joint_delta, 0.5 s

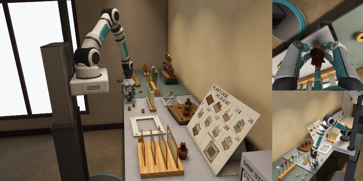R joints -56 45 112 0 23 56, 327 391 870, 0 0 -100, 100 0 0, 41, tips 0 -28 146, 27 -9 147, 17 23 146, -17 23 146, -27 -8 146. Torso joints 790. Base. Camera 158 -1187 1430, 14 94 -31, 99 -16 -5

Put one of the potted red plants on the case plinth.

R575369544500587425485t500515492i477507488m487482489r513481489l522507489
